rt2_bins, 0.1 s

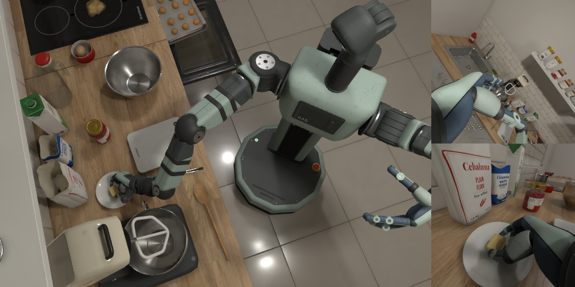R 582 -541 936, 58 -36 -74, -54 -84 -1, 21, tips 13 14 104, 13 60 105, 5 37 57, -8 34 52. L 409 132 1572, 0 -100 -7, -90 -3 42, 81, tips 13 10 103, 18 -89 104, 3 -89 105, -11 -90 102. Camera 658 -88 2235, -29 -14 -95, -44 90 0

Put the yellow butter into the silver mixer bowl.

0 133 128 134 135 130 137 235 128 128 128 128 128 128 128 128 128 128 128 128 128 128 128 128 128 128 0 128 128 128 128 128 128 128 128 128 128 128 128
